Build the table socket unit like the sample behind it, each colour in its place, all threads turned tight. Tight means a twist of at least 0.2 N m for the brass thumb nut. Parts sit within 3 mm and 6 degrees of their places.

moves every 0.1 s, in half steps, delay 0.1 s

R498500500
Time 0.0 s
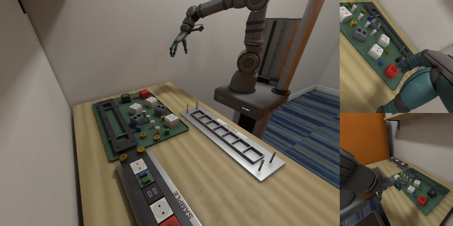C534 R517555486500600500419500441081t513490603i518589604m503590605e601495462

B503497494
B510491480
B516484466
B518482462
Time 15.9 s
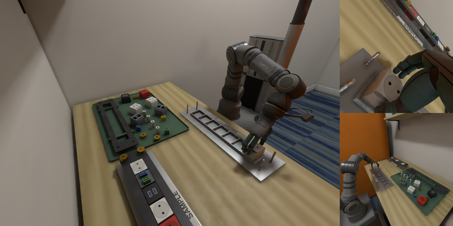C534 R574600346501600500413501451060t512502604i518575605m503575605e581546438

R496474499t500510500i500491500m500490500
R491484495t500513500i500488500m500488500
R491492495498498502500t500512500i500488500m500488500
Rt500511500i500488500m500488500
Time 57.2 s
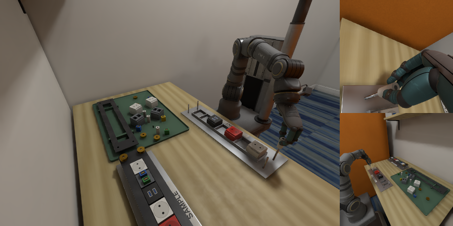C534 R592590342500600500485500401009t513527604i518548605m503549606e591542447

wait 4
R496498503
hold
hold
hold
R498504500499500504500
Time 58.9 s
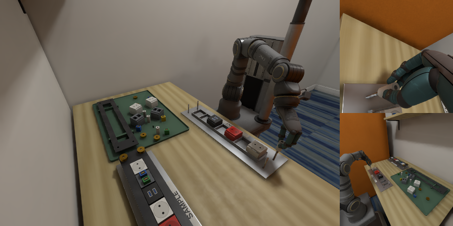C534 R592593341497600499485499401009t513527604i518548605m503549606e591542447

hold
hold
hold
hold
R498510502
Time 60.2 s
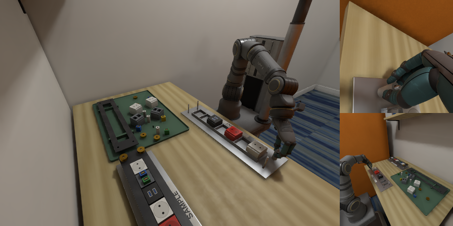C534 R592604341497600499485499401010t513526604i518549605m503549606e590542445

Rt500498500i500502500m500502500
Rt500498500i500503500m500503500
R498490500t500495500i500507500m500507500
R496466501500502500500t500495500i500508500m500508499
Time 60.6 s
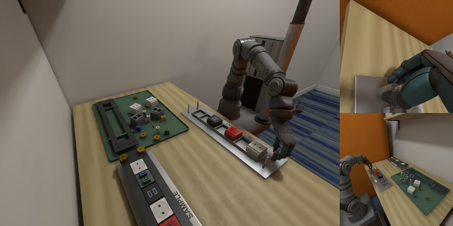C534 R592605342497600499485499401015t513524604i518551605m503552606e590542445

R490440504500504500500t500499500i500503500m500503499
R462426515500512500500t500498500i500504500m500504500
R429428526500520500500t500498500m500502500
R395446538500526500500
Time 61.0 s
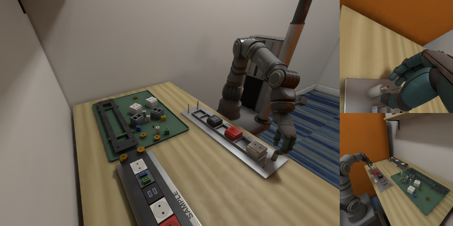C534 R589596342496600499481499402025t512521604i518558605m503558605e591542447

R376468548500528498500
R367484551500528498500
R361494552500528498500
R361496552500530498500
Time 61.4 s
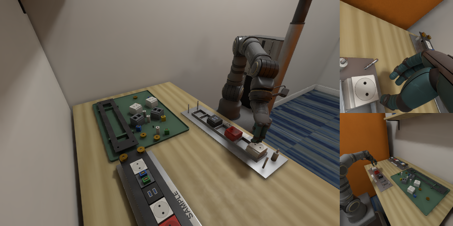C534 R571591349497600500467499406028t512519604i518559605m503559605e592541452

R361498552502530500500
R361498552502530500500
R361500552500528500500
R359500553500530498500
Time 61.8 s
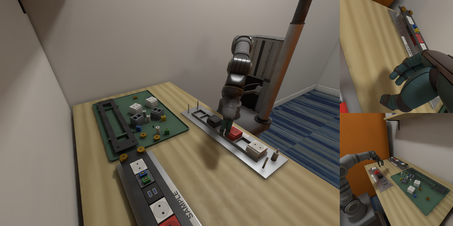C534 R549591358498600500452499412028t512519604i518559605m503559605e591541454

R359500553500530498500
R359500553500530500500
R361500552500530500500
R361500552500528500500
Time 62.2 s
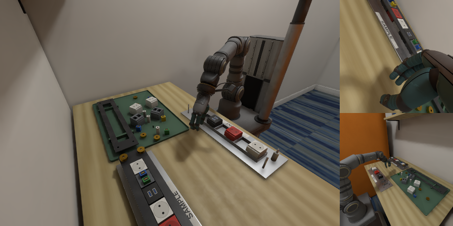C534 R527591366499600500439500421028t512519604i518559605m503559605e587541452

R361500552500528500500
R361500552500528500500
R365500552500528500500
R380508547500526500500
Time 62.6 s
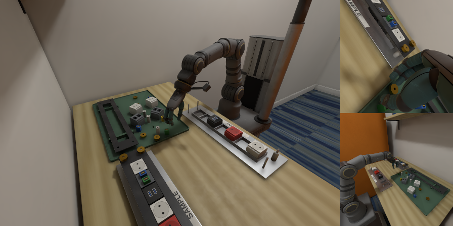C534 R502591375500600501426500433028t512519604i518559605m503559605e577544448

R401512539500524500500
R433512526
hold
hold
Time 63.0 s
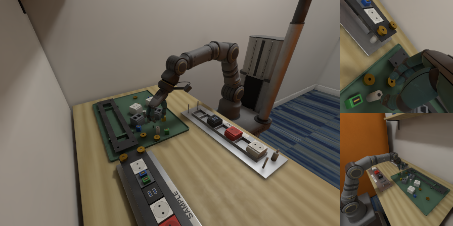C534 R490592380500600501420501440028t512519604i518559605m503559605e571546446

hold
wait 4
R502500500
hold
hold
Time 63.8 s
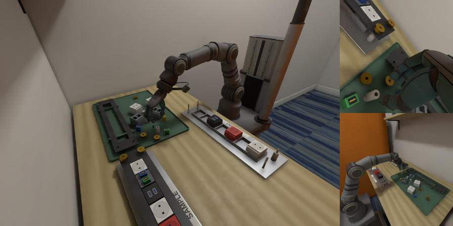C534 R489593380500600501419500441028t512519604i518559605m503559605e570547446

hold
hold
R500518502
R498538502498500498500
R498554502
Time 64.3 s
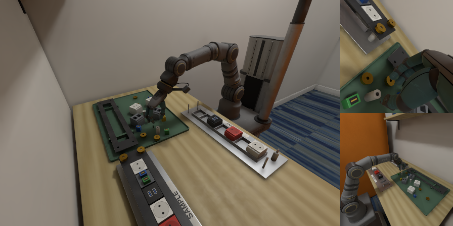C534 R489595380500600500419500441028t512519604i518559605m503559605e571547446

R498558502
R500552502
R500542502t500503500i500498500m500497500
R500528502t500505500i500496500m500495500
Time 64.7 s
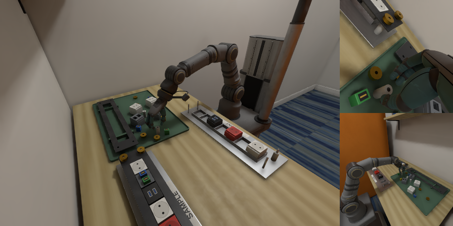C534 R489602380500600500419500441028t512519604i518559605m503559605e570547446

R500518500
Rt500504500i500496500m500495500
Rt500504500i500496500m500495500
Ri500496500m500495500
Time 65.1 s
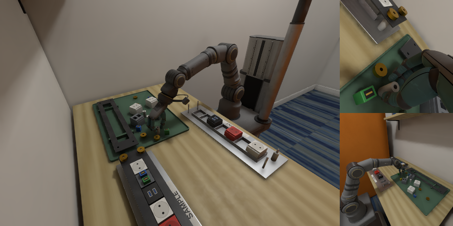C534 R490606380500600500419500441016t513525604i518554605m503553605e570547445

Rt500504500i500496500m500495500
Rt500504500i500496500m500495500
Rt500499500i500496500m501500500
R498500502i500495500m500501499
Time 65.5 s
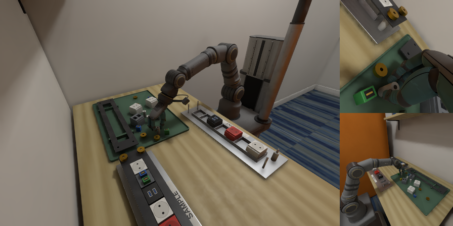C534 R490606380500600500419500441011t513527605i518550605m503549606e570547445

Rt500504499i499499500m500497499
R498496502t501510498i499498499m500495499
R500472502t501509498m500496499
R504444499500498500500i500497498m500496498
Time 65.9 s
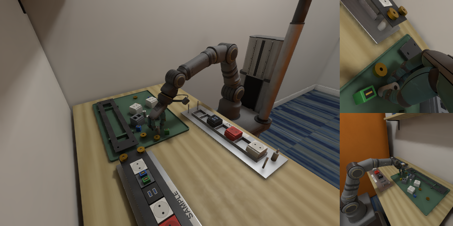C534 R489605380500600500419500441009t513528605i518549606m503549606e570547445

R522420488500492500500t500507498i500496498
R547412476500482500500
R574422461500476500500
R597442451500472500500
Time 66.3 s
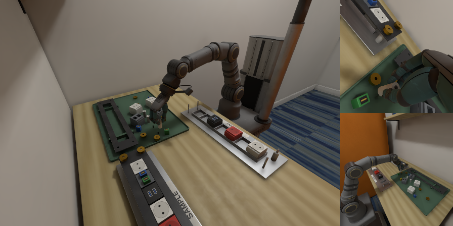C534 R495592377500600500424500435008t514528604i518549605m503549605e573545447

R612464444500472500500
R620482441500470500500
R623492438500470498500
R623498438500470498500t499508498
